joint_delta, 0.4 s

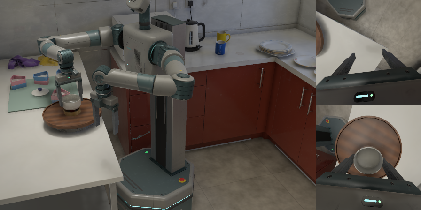R joints 87 24 -82 113 -90 98 3, 517 -48 127, -1 0 -100, 100 -6 -1, 102. L joints 100 62 -91 111 -83 96 -116, 544 373 180, 0 0 -100, -26 97 0, 104. Torso joints 668. Base. Camera 1265 1701 1104, -53 -70 -48, -79 61 0

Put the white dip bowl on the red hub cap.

R496502497504492497501490 B500500500
